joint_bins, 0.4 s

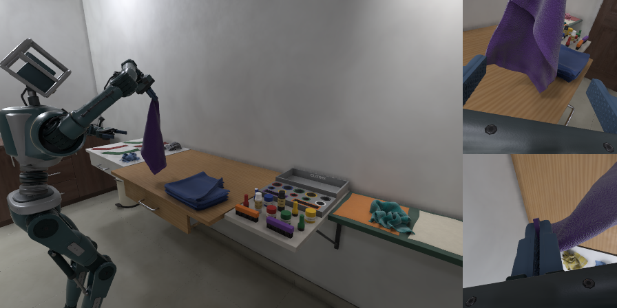R joints 129 22 -96 80 -88 84 147, 562 -81 1320, 62 0 -79, -79 -3 -62, 3. L joints 63 82 -82 122 6 22 -113, 437 175 1094, 47 -88 -10, -88 -47 -1, 110. Torso joints 439. Base. Camera -195 -1343 1403, 71 64 -29, 67 -74 -1

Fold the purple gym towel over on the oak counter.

128 128 128 128 128 128 128 3 128 128 128 128 128 128 127 255 128 126 132 128
